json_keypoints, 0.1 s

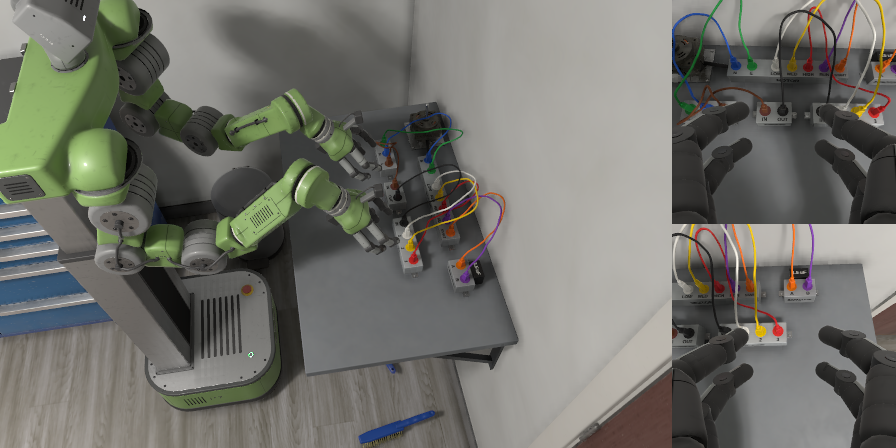R 583 -225 215, 62 0 -79, 0 -100 0, 60, tips 18 -38 147, 18 38 146, -18 37 146, -18 -38 147. L 585 -13 206, 66 -1 -76, -1 -100 0, 59, tips 18 38 147, 18 -38 146, -18 -37 147, -18 38 147. Base. Camera 440 -899 1246, 3 56 -82, 99 -14 -6
{"right": {"points": [508.7, -225.4, 309.0, 583.0, -185.6, 214.8, 582.9, -265.2, 214.7], "thumb": [18.2, -37.8, 146.7], "index": [18.4, 37.7, 146.4], "middle": [-18.4, 37.4, 146.4], "ring": [-18.4, -37.7, 146.6]}, "left": {"points": [506.6, -12.4, 296.9, 585.0, -52.8, 206.3, 585.5, 26.6, 206.2], "thumb": [18.4, 37.5, 146.7], "index": [18.4, -37.8, 146.5], "middle": [-18.4, -37.5, 146.5], "ring": [-18.4, 37.6, 146.6]}, "base": [0.0, 0.0, 0.000]}

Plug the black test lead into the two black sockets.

{"right": {"points": [508.7, -225.2, 308.9, 583.0, -185.2, 214.7, 582.9, -265.3, 214.6], "thumb": [18.2, -38.1, 146.7], "index": [18.4, 37.4, 146.4], "middle": [-18.4, 37.8, 146.4], "ring": [-18.4, -37.3, 146.6]}, "left": {"points": [508.9, -12.2, 308.6, 582.8, -52.3, 214.2, 582.6, 27.3, 213.8], "index": [18.4, -38.3, 146.5], "middle": [-18.4, -37.9, 146.6], "ring": [-18.4, 38.0, 146.6]}, "base": [0.0, 0.1, 0.000]}
